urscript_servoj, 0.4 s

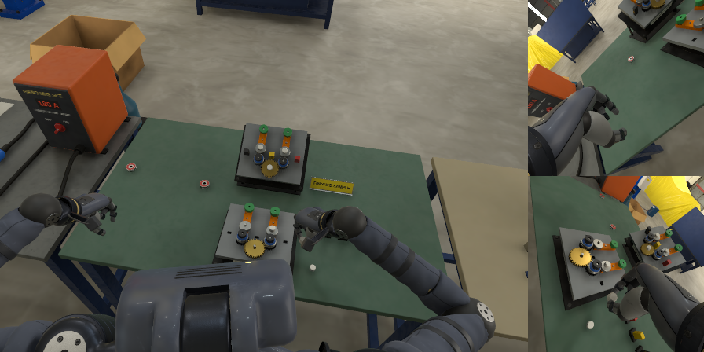R joints 53 50 -54 124 61 -73 22, 470 -125 140, 0 0 -100, 74 68 0, 5, tips 14 32 124, 16 59 126, 7 45 62, -10 43 56, -22 41 51. L joints 108 103 -106 127 77 -58 17, 411 409 173, 1 0 -100, -98 17 -1, 17, tips 15 -25 125, 15 -69 126, 7 -43 74, -10 -40 66, -21 -39 59. Torso joints 720. Base. Camera -34 -47 938, 67 6 -74, 13 -99 4
servoj([0.9300, 0.8698, -0.9362, 2.1689, 1.0589, -1.2793, 0.3818]) # right
rq_move(241) # right
set_thumb([0.014, 0.032, 0.124]) # right
set_index([0.016, 0.059, 0.126]) # right
set_middle([0.007, 0.045, 0.062]) # right
set_ring([-0.010, 0.043, 0.056]) # right
set_little([-0.022, 0.041, 0.051]) # right
servoj([1.8870, 1.7951, -1.8522, 2.2136, 1.3463, -1.0070, 0.3004]) # left
rq_move(210) # left
set_thumb([0.015, -0.025, 0.125]) # left
set_index([0.015, -0.069, 0.126]) # left
set_middle([0.007, -0.043, 0.074]) # left
set_ring([-0.010, -0.040, 0.066]) # left
set_little([-0.021, -0.039, 0.059]) # left
set_torso([0.720])
set_base([0.000, 0.000, 0.0000])

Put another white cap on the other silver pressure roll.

servoj([1.0240, 0.5345, -1.0374, 1.9813, 0.9122, -1.3715, 0.4722]) # right
rq_move(255) # right
set_thumb([0.016, 0.044, 0.120]) # right
set_index([0.018, 0.046, 0.121]) # right
set_little([-0.021, 0.041, 0.051]) # right
servoj([1.8870, 1.7956, -1.8525, 2.2131, 1.3478, -1.0061, 0.2990]) # left
set_thumb([0.015, -0.024, 0.125]) # left
set_index([0.016, -0.069, 0.126]) # left
set_little([-0.021, -0.040, 0.058]) # left
set_base([0.000, 0.000, -0.0002])
